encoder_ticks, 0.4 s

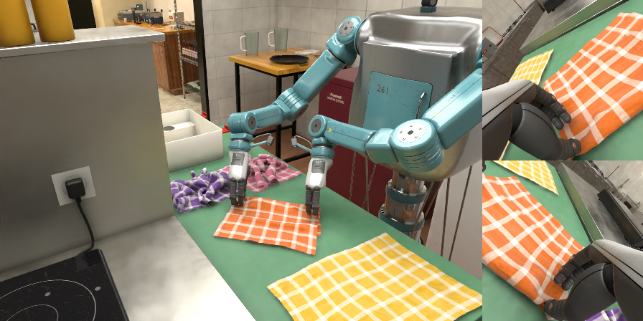R joints 35 25 -31 83 49 -64 -23, 539 -169 24, 0 0 -100, 71 70 0, 26, tips 15 26 124, 21 67 126, 4 67 125. L joints 61 -3 -96 86 30 -111 133, 397 -17 25, 0 0 -100, -71 -70 0, 27, tips 15 -26 125, 21 -67 126, 4 -68 125. Torso joints 353. Base. Camera 1006 643 601, -45 -78 -44, -86 51 -3
2450,2328,1699,2989,2601,1321,1790,26,15,26,124,21,67,126,4,67,125,2745,2016,956,3029,2391,783,3566,27,15,-26,125,21,-67,126,4,-68,125,353,0,0,2048

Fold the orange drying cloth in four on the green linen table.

2447,2326,1698,2981,2600,1329,1784,26,15,26,125,21,67,126,4,68,126,2740,2015,953,3020,2385,791,3566,27,15,-26,124,21,-67,126,4,-68,125,353,0,0,2048
